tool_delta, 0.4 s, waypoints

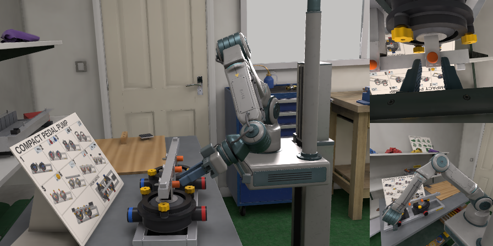R -16 383 999, -86 50 4, -5 -1 -100, 30. Base. Camera 1399, -1 22 98, 100 4 0

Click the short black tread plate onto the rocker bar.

R470437482501509523500 B500500500
